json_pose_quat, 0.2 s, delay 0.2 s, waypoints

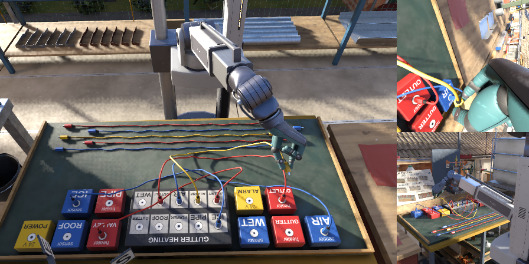R 727 202 197, 58 -7 -81, -2 99 -10, 0, tips 14 39 121, 16 61 122, 7 32 70, -8 29 64, -17 31 56. Base. Camera 1138 -63 849, -64 4 -77, 6 100 0
{"arm": {"position": [0.727, 0.202, 0.197], "rotation": [0.304, -0.025, 0.951, -0.044], "gripper": 0.000, "thumb": [0.014, 0.039, 0.121], "index": [0.016, 0.061, 0.122], "middle": [0.007, 0.032, 0.070], "ring": [-0.008, 0.029, 0.064], "little": [-0.017, 0.031, 0.056]}, "base": [0.000, 0.000, 0.000]}

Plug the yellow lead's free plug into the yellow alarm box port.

{"arm": {"position": [0.752, 0.149, 0.196], "rotation": [0.166, 0.155, 0.969, -0.094], "gripper": 0.001, "thumb": [0.019, 0.071, 0.103], "index": [0.022, 0.027, 0.106], "ring": [-0.008, 0.028, 0.063], "little": [-0.016, 0.031, 0.056]}}
